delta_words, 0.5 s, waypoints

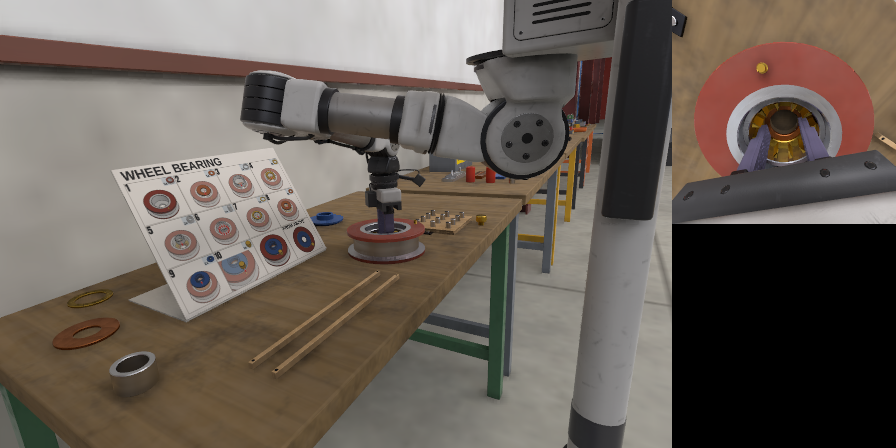R 103 283 933, -1 100 0, 18 0 -98, 40. Base. Camera 324, -2 25 97, 100 7 0

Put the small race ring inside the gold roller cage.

R down 1 close 10 B500500500
